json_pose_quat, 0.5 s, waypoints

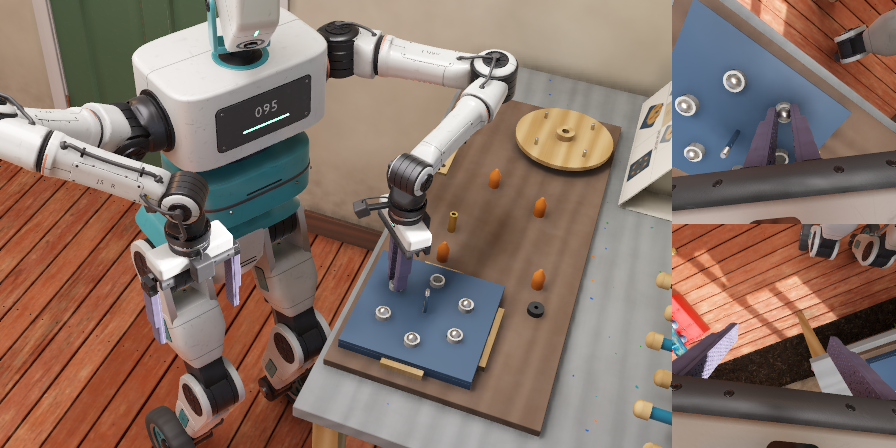R 350 -280 180, 0 0 -100, 0 100 0, 128. L 402 123 64, 0 0 -100, -96 28 0, 18. Base. Camera 1240 -733 1312, -56 47 -68, 61 79 4
{"right": {"position": [0.350, -0.280, 0.180], "rotation": [0.000, 0.000, -1.000, 0.000], "gripper": 0.128}, "left": {"position": [0.402, 0.123, 0.064], "rotation": [0.003, 0.602, -0.799, 0.001], "gripper": 0.018}, "base": [0.000, 0.000, 0.000]}

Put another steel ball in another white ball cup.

{"left": {"position": [0.402, 0.123, 0.066], "gripper": 0.032}}
